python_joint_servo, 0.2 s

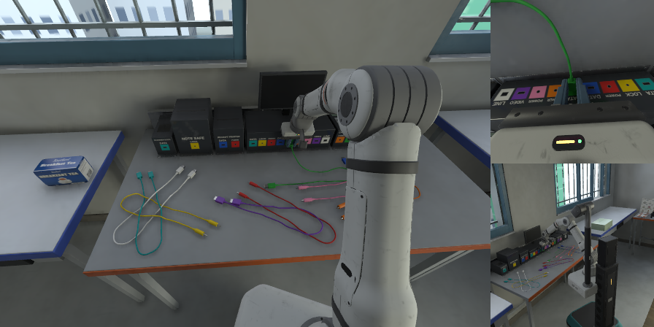R joints -17 33 94 3 33 -7, 675 191 51, 31 12 -94, -36 93 0, 15. Torso joints 391. Base. Head 17 46. Camera -1 174 604, 67 21 -72, 30 -95 0
arm.servo_j([-0.291, 0.584, 1.636, 0.051, 0.581, -0.120])
arm.gripper.move(0.015)
torso.move(0.391)
base.move(0.000, 0.000, 0.000)
head.move(0.304, 0.800)

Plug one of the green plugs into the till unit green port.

arm.servo_j([-0.291, 0.586, 1.636, 0.053, 0.558, -0.120])
arm.gripper.move(0.000)
